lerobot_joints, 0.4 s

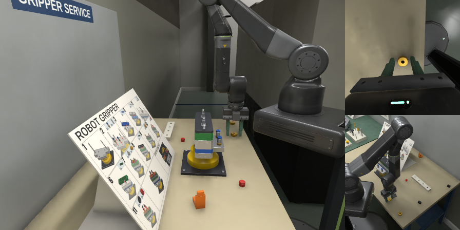R joints -28 60 120 64 0 -170, 284 89 796, 0 0 -100, -71 -70 0, 44. Torso joints 543. Base. Camera -294 848 1201, 77 -55 -32, -59 -81 -3
{"j1.pos": -28.5, "j2.pos": 60.3, "j3.pos": 119.9, "j4.pos": 64.3, "j5.pos": -0.3, "j6.pos": -170.3, "grip.pos": 40, "t1.pos": 543.0, "forward.pos": 0.0, "left.pos": 0.0, "turn_left.pos": 0.0}

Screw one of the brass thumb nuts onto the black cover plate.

{"j1.pos": -27.8, "j2.pos": 60.1, "j3.pos": 119.8, "j4.pos": 64.8, "j5.pos": 0.2, "j6.pos": -171.9, "grip.pos": 0, "t1.pos": 543.0, "forward.pos": 0.0, "left.pos": 0.0, "turn_left.pos": 0.0}
